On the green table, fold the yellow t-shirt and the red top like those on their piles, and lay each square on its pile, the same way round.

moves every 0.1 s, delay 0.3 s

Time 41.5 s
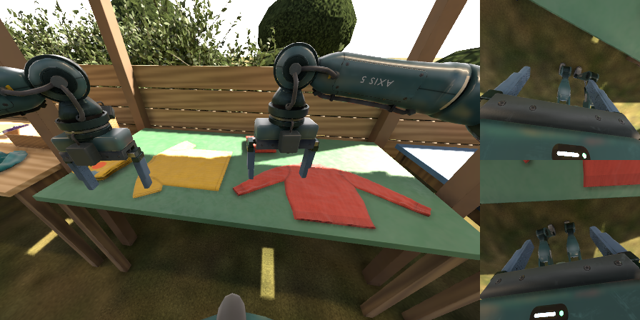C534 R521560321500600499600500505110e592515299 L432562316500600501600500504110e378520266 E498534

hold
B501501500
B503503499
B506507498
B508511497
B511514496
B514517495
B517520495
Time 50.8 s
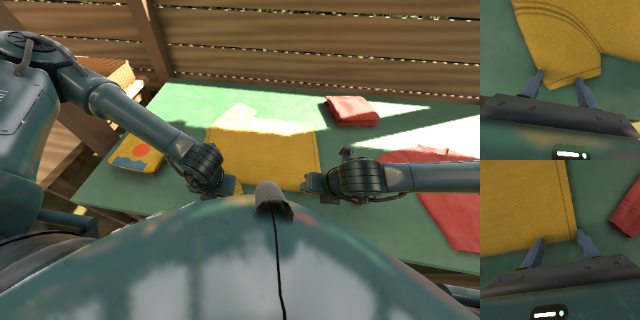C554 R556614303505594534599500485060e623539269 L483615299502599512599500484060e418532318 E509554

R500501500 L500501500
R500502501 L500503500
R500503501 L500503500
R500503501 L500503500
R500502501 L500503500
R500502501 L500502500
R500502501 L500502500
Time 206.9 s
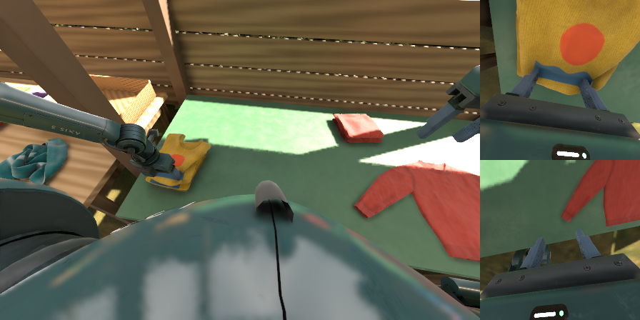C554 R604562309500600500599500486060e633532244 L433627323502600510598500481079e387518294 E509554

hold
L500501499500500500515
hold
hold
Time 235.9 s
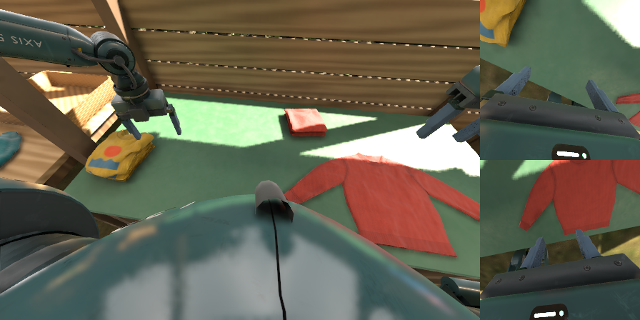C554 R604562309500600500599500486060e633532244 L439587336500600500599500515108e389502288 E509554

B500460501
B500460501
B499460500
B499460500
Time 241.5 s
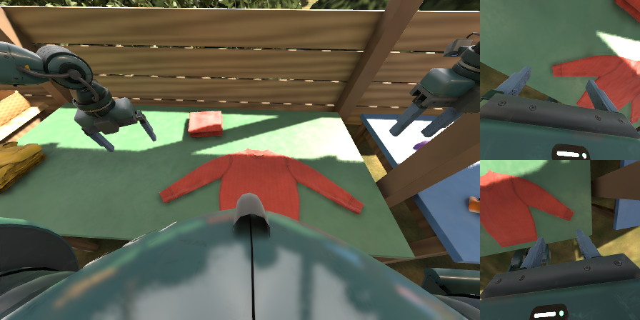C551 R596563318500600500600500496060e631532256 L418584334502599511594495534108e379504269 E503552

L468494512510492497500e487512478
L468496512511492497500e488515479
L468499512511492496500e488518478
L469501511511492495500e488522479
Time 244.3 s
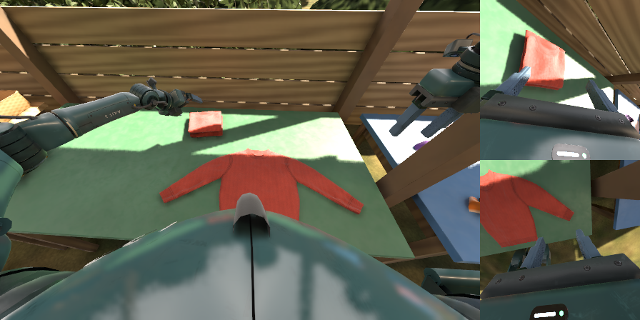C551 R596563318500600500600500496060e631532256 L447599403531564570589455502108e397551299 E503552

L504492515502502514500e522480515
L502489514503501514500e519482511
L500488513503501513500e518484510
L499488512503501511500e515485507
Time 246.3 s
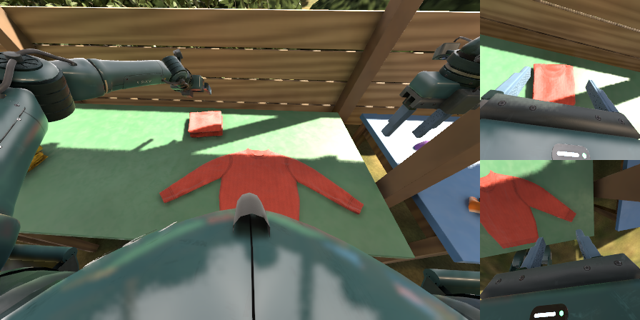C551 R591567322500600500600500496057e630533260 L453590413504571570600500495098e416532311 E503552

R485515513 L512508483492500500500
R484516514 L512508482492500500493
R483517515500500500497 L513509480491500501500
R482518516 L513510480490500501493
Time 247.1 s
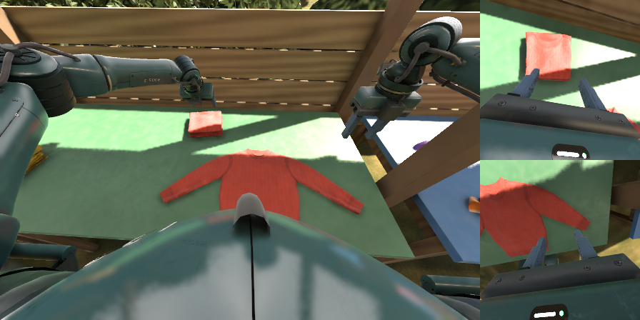C551 R577582334500600500600500496054e623537275 L464597396502586550600501495073e418530312 E503552

R481526518 L517516478488500501500
R482527518 L517516478489500501497
R482527518 L517517477489500501500
R482528518 L518517477490500500500
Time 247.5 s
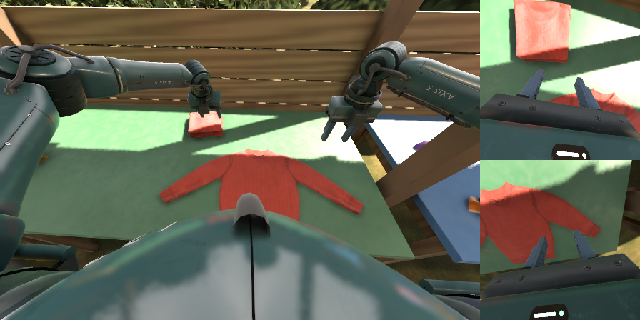C551 R570591341500600499600500495051e617541283 L470603388501593536600501495061e423531313 E503552

R483528518 L520519476491500500500
R483528519 L521520476491500501496
R483528519 L520519477491500501500
R484528518 L518519480492500500500
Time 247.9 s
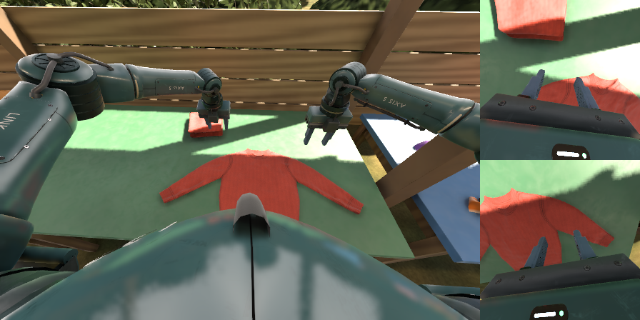C551 R561605350500600499600500495051e609547291 L480612376500598520600501495054e429535315 E503552

R486527516 L515519483493499500500
R489526513 L512520486493500500496
R492524510 L508519491493500500500
R494523507 L505518495494500500500
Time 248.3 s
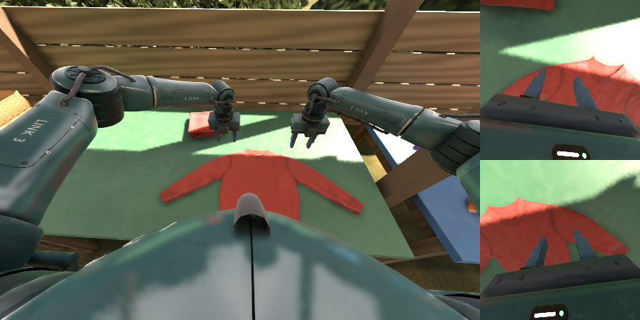C551 R555616357500600499600500495051e599552297 L486619369500600510600501495054e435540316 E503552

R497522504 L502518497496500500500
R499522501 L501518498
R499520500 L500517500
R500520500 L500518501
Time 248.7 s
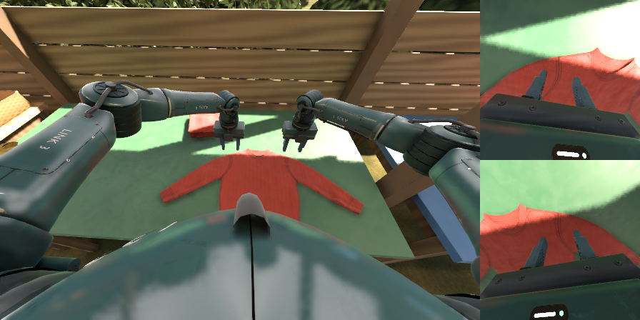C551 R552627360500600500600500495051e593557299 L489628366500600500600500495050e441547315 E503552

R501519501 L500518501
R500518500 L499516500
R499511500 L500509500
L500503500
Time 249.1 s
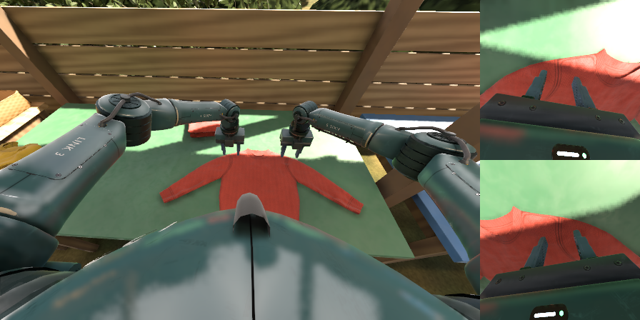C551 R552636360500600500600500495051e591561299 L489636366500600500600500495050e443552315 E503552

hold
hold
R501501500 L500501500
R501503500500501500500 L499503500
R501505501 L499505500
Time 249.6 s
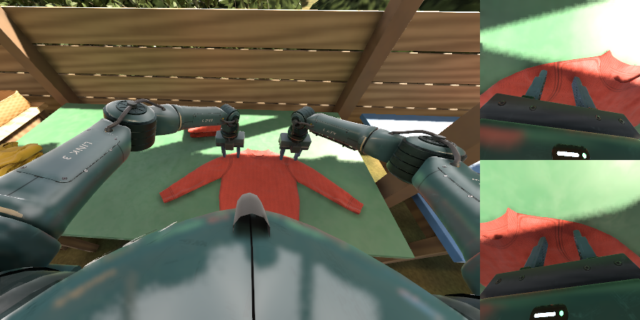C551 R552638360500600500600500495051e590562299 L489638366500600500600500495050e444553314 E503552

R500506501 L499505500499500500500
R499506501 L499505500
R500504501501500501500 L499504500
R500502500
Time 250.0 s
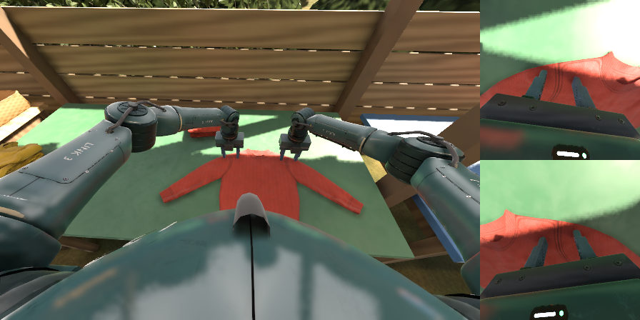C551 R552640360500600500600500495051e589563299 L488640366500600500600500495050e445555314 E503552

R500500500500500500500
hold
hold
R500500500 L500500500
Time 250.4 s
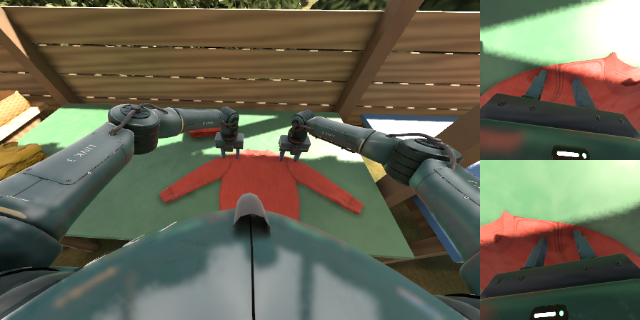C551 R552641361500600500600500495051e589564299 L488641366500600500600500495050e445555314 E503552

R500501500 L500501500
R500503500 L500503500
R500504500 L500504500
R500504500 L500503500
R500503500 L500504500
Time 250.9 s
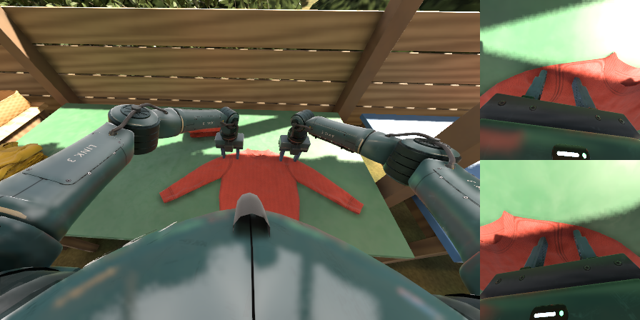C551 R552642361500600500600500495051e589564299 L488642366500600500600500495050e445556314 E503552

R500503500500500500497
R500504500
R500505500500500500492 L500503499500500500494
R499505500 L501503499
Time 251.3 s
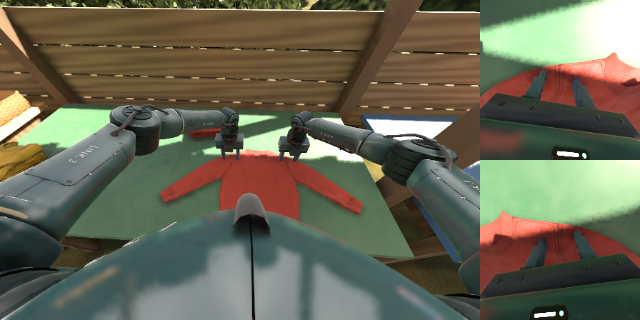C551 R552643361500600501600500495051e588564299 L488642366500600500600500495050e446556314 E503552

R499504500499500500494 L502504500500500501490
R498504500 L503504500
R498504500500500500493 L502504500500500500490
R497504500 L503504499
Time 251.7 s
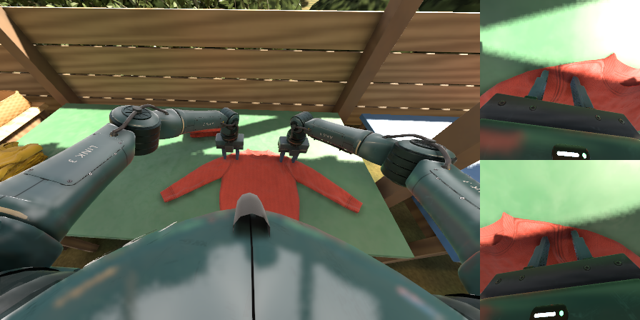C551 R551643361499600500600501495038e588565299 L489642366500600500600500495040e446556314 E503552

R498503500500501500493 L502504499499500501493
R497504500 L502504499
R498504500500500500493 L502504499500500500493
R497503500 L503504499
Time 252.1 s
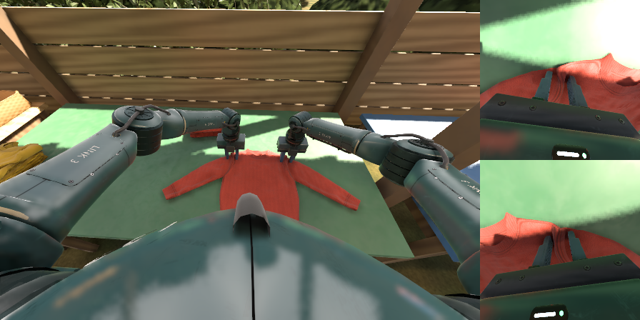C551 R550643361499600501600501494025e587565299 L490642366500600500600500495025e447556314 E503552

R498504500499500499493 L501504500500500501493
R497504500 L502504500
R498504499500500500496 L502504500499500500495
R498504500 L503504499
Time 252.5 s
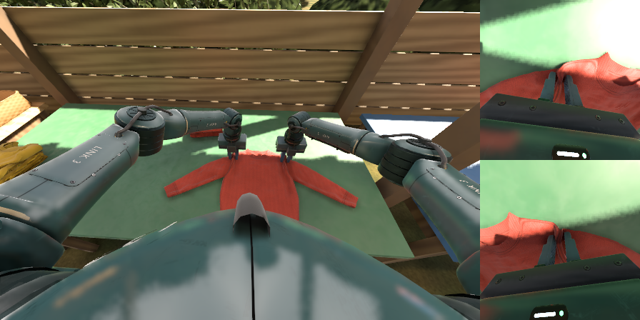C551 R549643361499600501600501494013e586565300 L491642366500600500600500495013e448556314 E503552

R499503500500500500495 L502505499
R498504500 L502504499
R498504500 L503504499
hold
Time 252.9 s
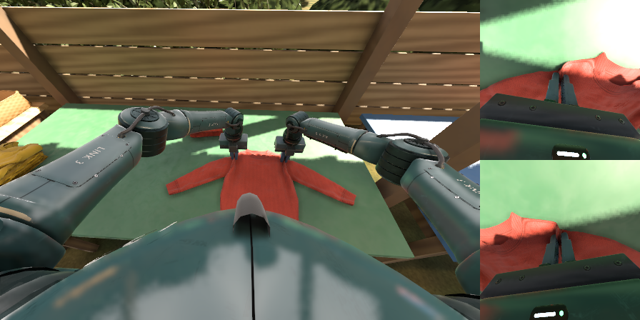C551 R548643361499600501600501494004e586565300 L493642366500600500600500495007e450557313 E503552

hold
hold
hold
hold
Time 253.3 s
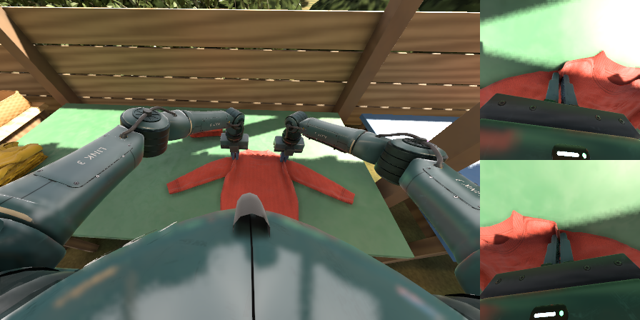C551 R547643361500600501600501494004e585565300 L493642366500600500600500495006e450557313 E503552

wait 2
R500498499499500500500 L500499499
R500492499 L500493499
R500487501 L500488501500500500495
R500484501 L500485501
R500484500 L500485500
R500485500499499499500 L500485500
R500484501 L500483501
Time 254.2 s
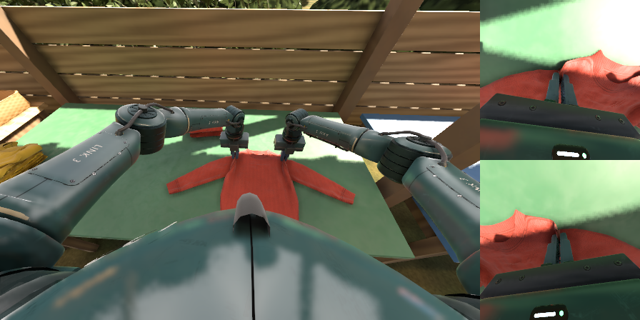C551 R547639361500600500600500494004e587562300 L493638366500600500600500495004e448554314 E503552

R500482501 L500483501
R501482501501500500500 L500482501501500500500
R501481502502500500500 L500481501503500500500
R501480502503500500500 L500479503503500500500
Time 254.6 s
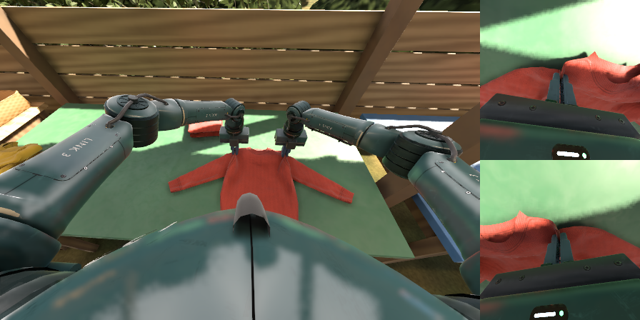C551 R547631361500600499600500495004e588559301 L493630366500600500600500495004e445549315 E503552

R501478502503500500500 L501479503503500500500
R501477503504500500500 L501478503503500500500
R501476503504500500500 L501476503504500500500
R502475504504500499500 L501475504504500500500
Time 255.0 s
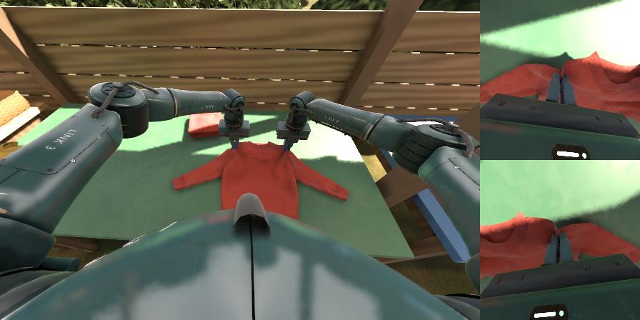C551 R547623362500600503600500495004e592555300 L493622367500600504600500495004e442543316 E503552

R502475505504500499500 L502475505504500500500
R502474506504500500500 L502474506504500500500
R503473505504500500500 L502473505504500500500
R503473505505500500500 L503473505505500499500
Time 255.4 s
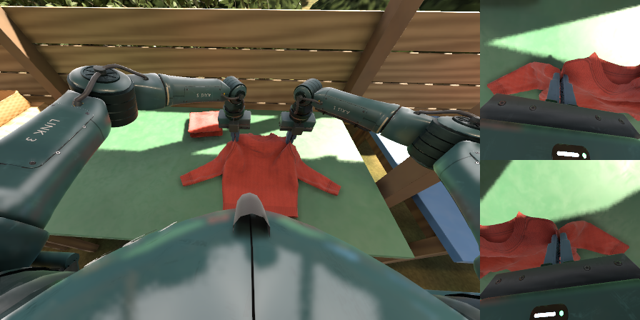C551 R548611364501599510600499495004e595550300 L494610369500599510600500495004e439536316 E503552

R502473506506500500500 L502473506506500499500
R502472506507500499500 L502473507507500500500
R502472507508500499500 L502473507508500500500
R502473507508500500500 L503473507508500500500
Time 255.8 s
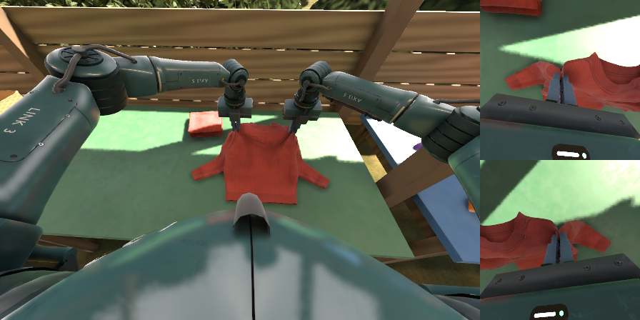C551 R549601366501599516600500495004e597545299 L495600371501599517600500495004e437529316 E503552

R503473507507500500500 L503473508508500499500
R503474508507500499500 L503474508507500499500
R502475508508500499500 L502475508507500500500
R502476508507500500500 L502476508507500500500
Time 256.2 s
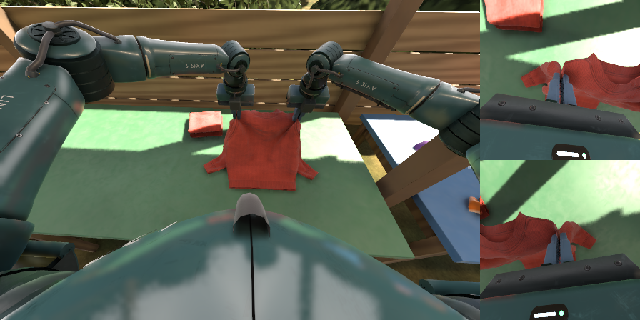C551 R550589369501596528600500495004e600540298 L496587374501596528600500495004e436523315 E503552

R502477508507500500500 L502477508507500500500e500486496
R502479508507500499500 L502478508507500500500e501486496
R502479508506500499500 L502480508506500499500
R502480507506500500500 L502481508506500499500
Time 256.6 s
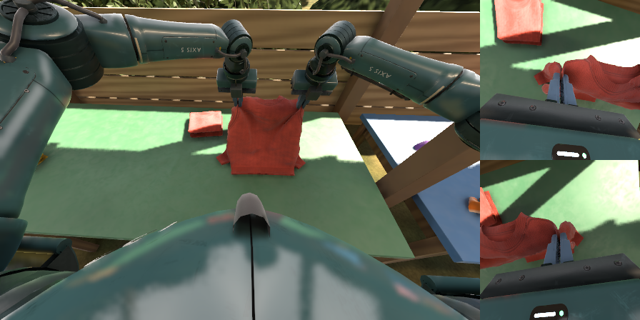C551 R551577373502592538600500495004e601536297 L497576377502592539600500495004e436517313 E503552

R502482507506500500500 L501482508506500500500
R502483508506500500500 L502483508506500500500
R502484508505500500500 L502484508505500500500
R502485508505500500500 L501485507505500500500
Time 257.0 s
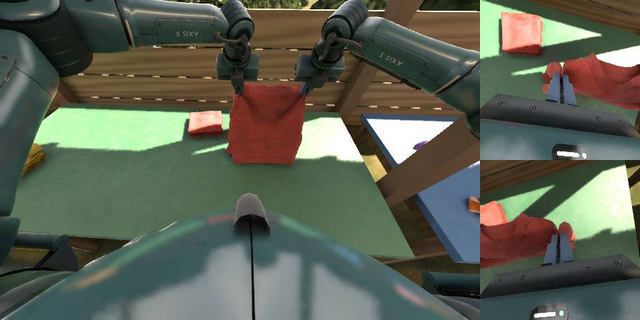C551 R552569376502588547600500495004e602533297 L498567381502588547600500495004e436513312 E503552

R501486507505500499500 L501486507505500500500
R501487507504501499500 L501487507504500499500
R501487507504500500500 L502487507504500499500
R501488507504500500500 L502488507505500500500
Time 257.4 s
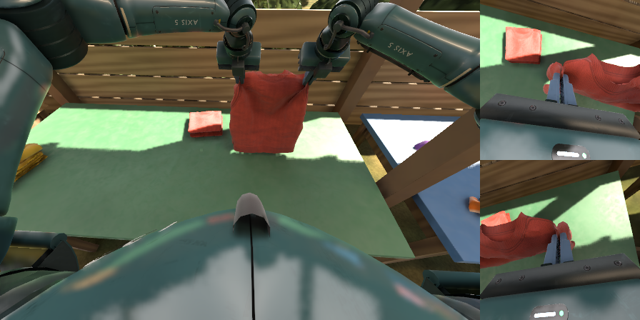C551 R553562380502584554600500495004e602531297 L499560384502584554600501495004e437510311 E503552

R502489506504500500500 L501489506504500500500
R501493504 L500493504502500500500
R500497501501500500500
hold
